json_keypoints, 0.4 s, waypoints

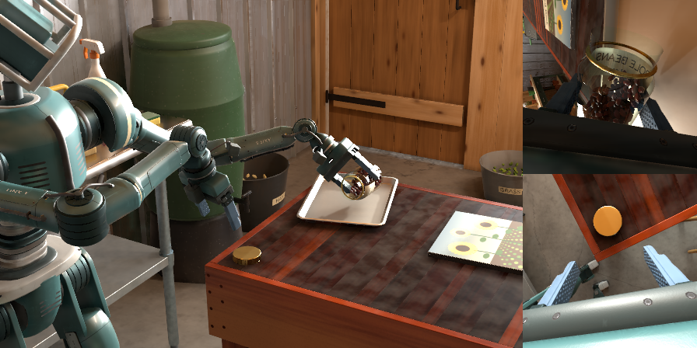R 379 211 133, 7 34 -94, 97 -23 -1, 91. L 502 679 53, 77 12 -62, -62 -3 -78, 73. Camera 1330 -1073 903, -50 77 -39, 84 54 -3
{"right": {"points": [369.9, 170.2, 245.9, 324.9, 223.5, 133.7, 432.5, 198.3, 133.0]}, "left": {"points": [409.1, 664.0, 127.6, 473.0, 677.2, 16.6, 531.0, 680.0, 89.6]}}

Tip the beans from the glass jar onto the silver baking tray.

{"right": {"points": [369.7, 169.7, 246.1, 324.6, 223.1, 134.0, 432.3, 197.9, 133.2]}, "left": {"points": [407.4, 638.1, 120.3, 475.8, 679.4, 21.5, 526.9, 664.3, 85.9]}}
